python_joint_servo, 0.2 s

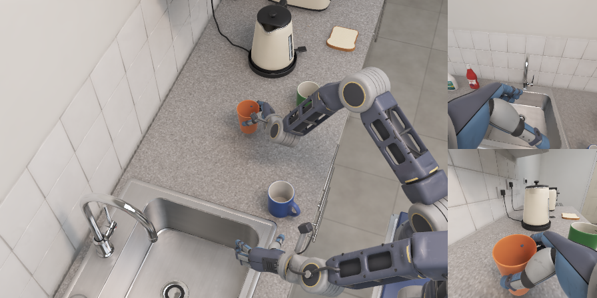R joints 40 59 24 99 36 -48 28, 803 -441 1001, 78 -4 -62, -4 -100 2, 62, tips 13 3 105, 18 78 105, 3 77 105, -10 73 102. L joints 4 -10 -8 143 -77 -25 123, 588 99 1256, 33 -70 -64, -88 -48 7, 81, tips 13 10 103, 18 -89 104, 3 -89 105, -11 -90 102. Torso joints 666. Camera 414 657 2444, 24 -53 -81, -93 -35 -4
right.servo_j([0.702, 1.022, 0.414, 1.725, 0.627, -0.836, 0.486])
right.gripper.move(0.062)
right.move_thumb(0.013, 0.003, 0.105)
right.move_index(0.018, 0.078, 0.105)
right.move_middle(0.003, 0.077, 0.105)
right.move_ring(-0.010, 0.073, 0.102)
left.servo_j([0.077, -0.171, -0.134, 2.503, -1.347, -0.443, 2.154])
left.gripper.move(0.081)
left.move_thumb(0.013, 0.010, 0.103)
left.move_index(0.018, -0.089, 0.104)
left.move_middle(0.003, -0.089, 0.105)
left.move_ring(-0.011, -0.090, 0.102)
torso.move(0.666)

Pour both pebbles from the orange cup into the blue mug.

right.servo_j([0.654, 0.923, 0.383, 1.835, 0.736, -0.870, 0.375])
right.gripper.move(0.048)
right.move_thumb(0.014, 0.021, 0.104)
right.move_index(0.018, 0.068, 0.106)
right.move_middle(0.003, 0.071, 0.104)
right.move_ring(-0.010, 0.071, 0.102)
